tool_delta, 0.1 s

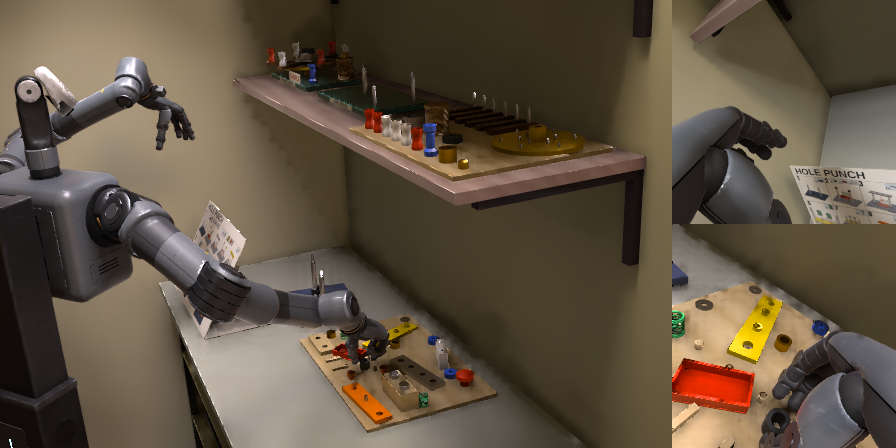R -2 916 1675, -16 96 22, 81 0 58, 31, tips 17 23 123, 26 71 124, 6 71 124, -13 40 67. L -471 463 2106, 0 100 0, -49 0 -87, 96, tips 17 13 122, 29 -106 123, 6 -107 125, -18 -107 121. Base. Camera 1779, -2 33 94, 100 7 0

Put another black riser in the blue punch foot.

R497500510500500500501t500499500i500500500m500500500r500500500 L500500500 B500500500
